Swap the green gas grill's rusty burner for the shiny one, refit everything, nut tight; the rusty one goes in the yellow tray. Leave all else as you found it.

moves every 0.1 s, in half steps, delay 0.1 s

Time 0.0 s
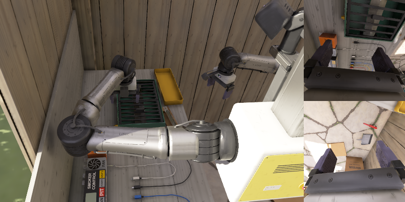C541 R591682479497600501446497584094e673649479 L484680454502600507600498507094e454649376

hold
R500500502500502502500 L500500490502500500500
R500500508500508504492 L498500474508502498500
R500500514500516508500 L496500458512504496500
R498500522500524512492 L494500448514504494500
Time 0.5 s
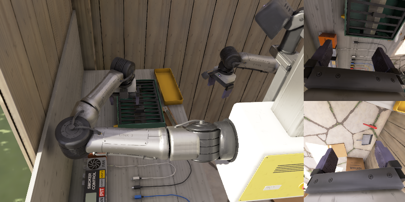C541 R590682481493600501451496587086e674650479 L483680449503599512600496506094e454643367

R498500530500530514500 L494500444514506494500
R498500532500532516494 L494500444516506494500
R498500532500532516500 L496500442516506494500
R498500532500532516494 L496500440516504494500
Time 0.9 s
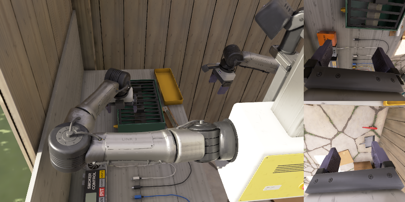C541 R590682487483598504474492596074e678652478 L482680437508597523600491500094e458629347

R498498532500530516500 L494500442516504494500
R500498534500532516494 L494500444516506494500e541466416
R500500534500532516500 L494500444516506494500e543480418
R498500532500532516494 L496500442516506494500
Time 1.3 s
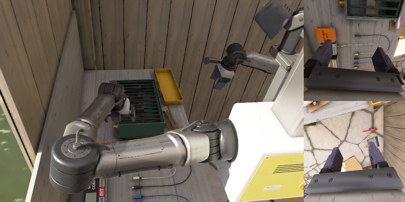C541 R590681494472596509499490600062e681655477 L481680424514593534599487495094e467620329

R498498532500532516500 L496498448514504494500
R500500534500532516494 L496498456512504494500
R500500534500532516500 L498500472508502496500
R498498534500532516494
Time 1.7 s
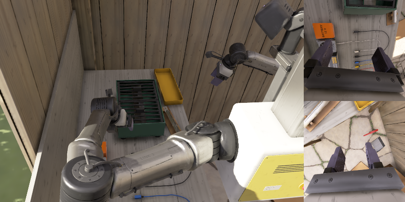C541 R590681502464592516524492597050e684658476 L480680415518589543598484491094e476619316

R498498534502530516500
R498498534502530516494
R500498532500532516500
R502498532500532516500
